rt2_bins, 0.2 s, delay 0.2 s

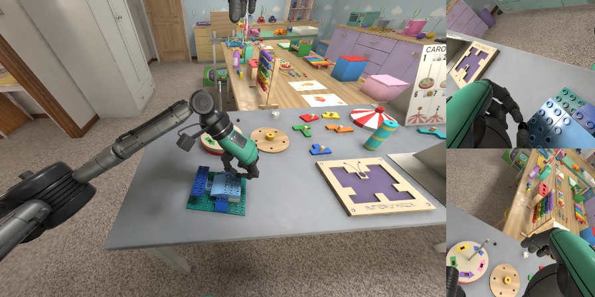R 545 15 394, 0 0 -100, 100 0 0, 96, tips 15 -12 123, 21 106 124, 4 106 125, -13 107 122, -28 104 102. L 468 -9 52, 0 1 -100, 31 95 0, 4, tips 18 -33 107, 19 -58 108, 6 -45 63, -10 -43 56, -22 -42 51. Base. Head 5 28. Camera 214 8 406, 71 8 -70, 8 -100 -2

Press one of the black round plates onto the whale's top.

0 128 128 128 128 128 128 0 128 128 128 128 128 128 128 128 128 128 128 128 128 128 128 128 128 128 128 128 128 255 128 128 128 128 128 128 128 128 128 128 128 128 128 128 128 128 128 128 128 128
